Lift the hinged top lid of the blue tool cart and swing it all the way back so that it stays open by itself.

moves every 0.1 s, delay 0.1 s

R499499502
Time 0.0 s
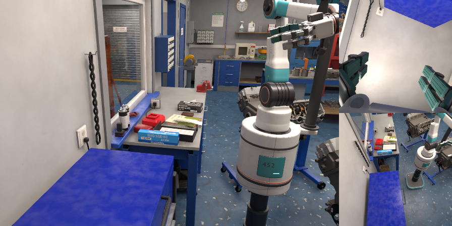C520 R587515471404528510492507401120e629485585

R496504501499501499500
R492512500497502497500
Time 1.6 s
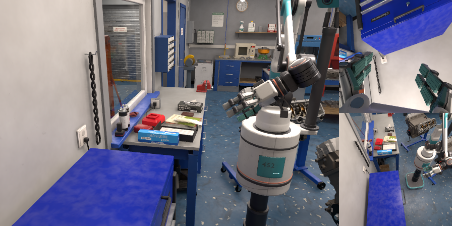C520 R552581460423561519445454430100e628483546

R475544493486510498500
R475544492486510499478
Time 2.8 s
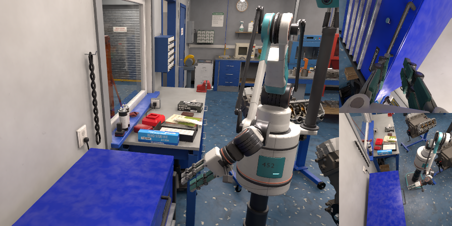C520 R517642451429569514430428499035e595511498

R483528501491507501500
R488519502494505501500
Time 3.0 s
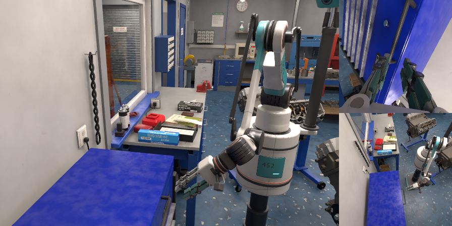C520 R514648451429569514431428507035e593514496

R494510502496503500500
hold
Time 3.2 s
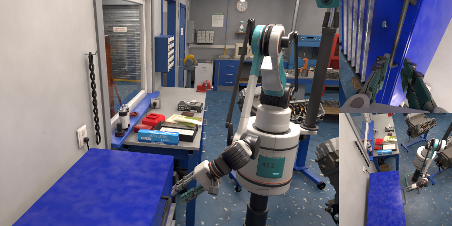C520 R511652452429569513432428512035e589518494

hold
hold
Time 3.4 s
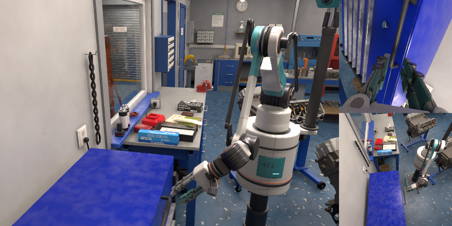C520 R511652452429570513431428513035e589518494

hold
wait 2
R502497502
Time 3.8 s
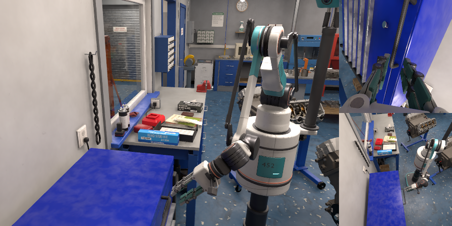C520 R511652452430570513431428513035e589518494

hold
hold
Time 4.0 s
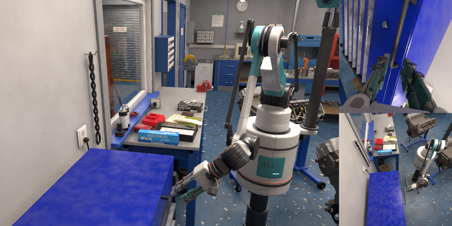C520 R511652452430570513431428513035e589518494

hold
R493510500500501501494
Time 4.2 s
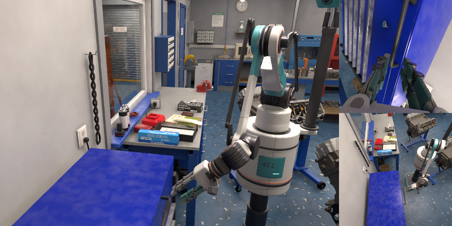C520 R511652452430570513431428513035e589518494

R485522499
R479526499
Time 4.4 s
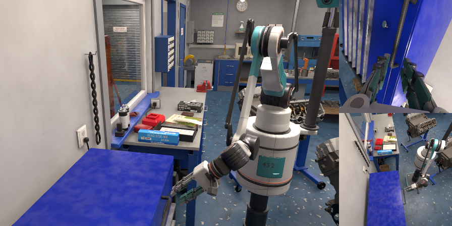C520 R510654452429569513432428513034e588520493

R479524502
R484517504
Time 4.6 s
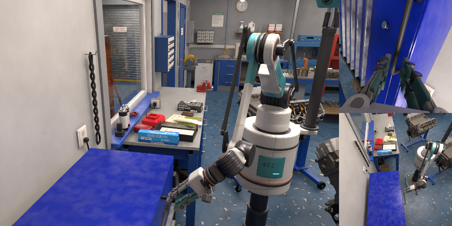C520 R505660451429569514432428513029e583526490

R490510504
R495504502
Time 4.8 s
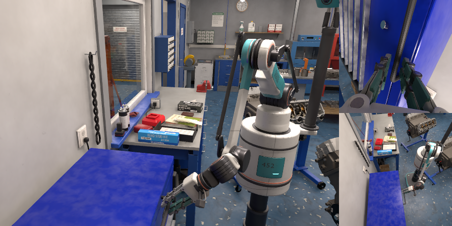C520 R500665452429569514432428513029e579531489

R498500501
hold
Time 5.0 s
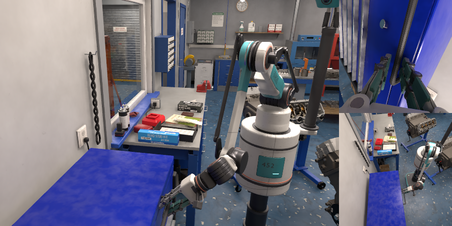C520 R499666452429569514432428513029e579531489

hold
R501498501500500500471
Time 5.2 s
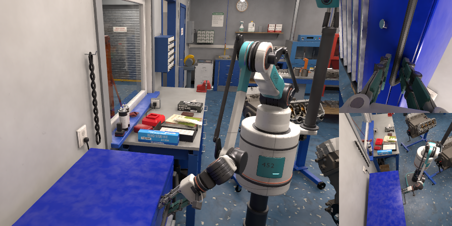C520 R499666452429569514432428513029e579531489

hold
hold
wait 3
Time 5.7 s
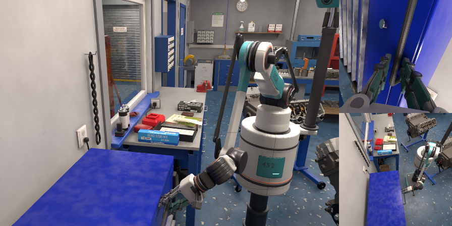C520 R499666452429569514432428513027e579531489

hold
hold
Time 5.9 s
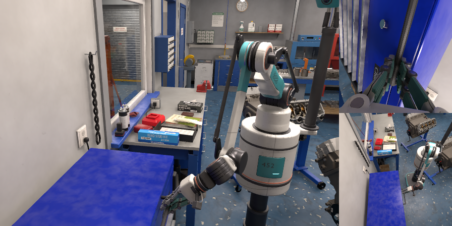C520 R499667452429569514432428513013e579531489

R500496501
R500489501
R499480501
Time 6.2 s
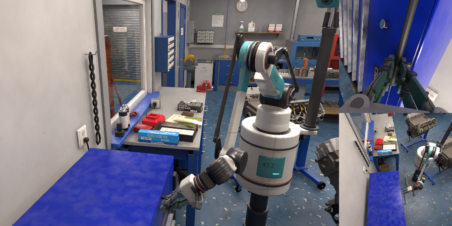C520 R499667452430570514431428513013e579531490

R498465501
R496452502500500503500
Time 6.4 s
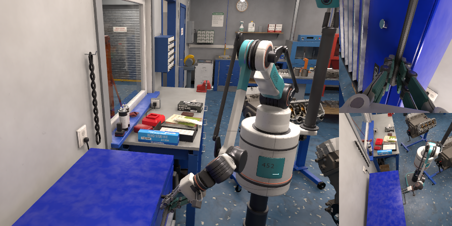C520 R499664452430570514431429513013e579530490

R493443502
R490437503500500504500
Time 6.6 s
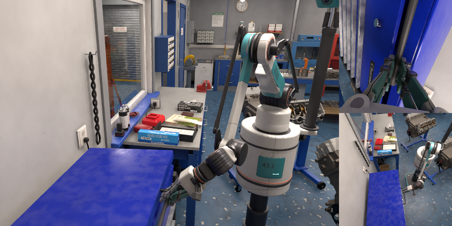C520 R498653453430570514431429513013e583520496

R486435504
R484436504500500505500
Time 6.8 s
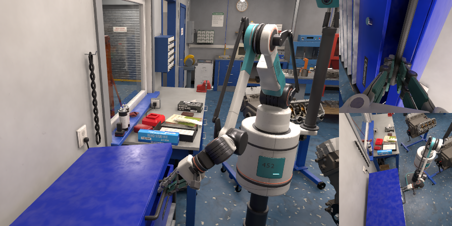C520 R496641453430570514432428513013e586513502

R480437505500500506500
R478438505500500506500
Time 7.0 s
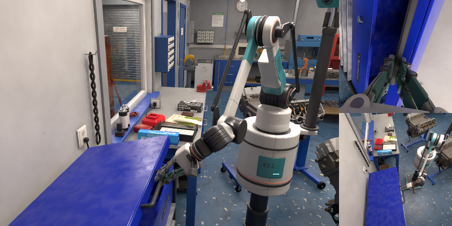C520 R492630454428568514433427513013e589507507

R474440506500500506500
R472441507500500507500
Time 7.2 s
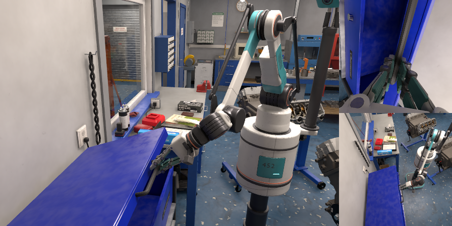C520 R488619455427567514435425512013e592503513

R469443507500500508500
R466444508500499508500
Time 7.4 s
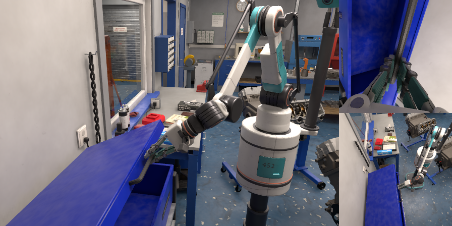C520 R483608456425564514437423512013e593499517

R463446509499499508500
R460448509499498508500
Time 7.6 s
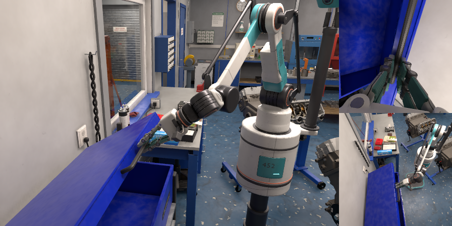C520 R478601456423562514439422512013e594498519

R458450510499498509500
R455452510499497509500
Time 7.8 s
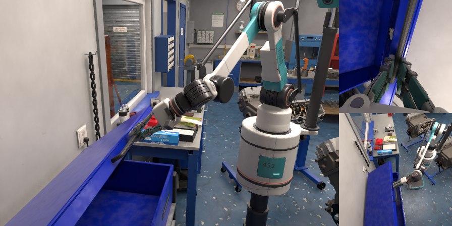C520 R469589458420559512442419511013e595496523

R453455511499497509500
R451457511499497509500
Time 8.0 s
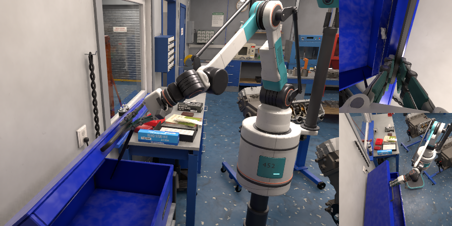C520 R461581460417555509446417510013e594496526

R449459512499497509500
R447462512499497509500
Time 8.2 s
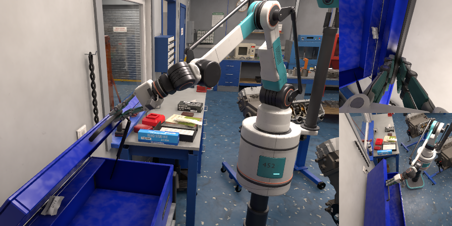C520 R452573462415552507449415510013e592496527

R446465513499497509500
R445467513499497509500
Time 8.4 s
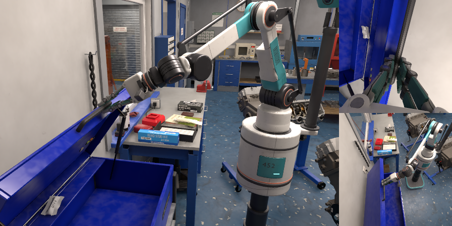C520 R444568463413549505452413509013e590496528

R444470514500497509500
R443472514500497509500
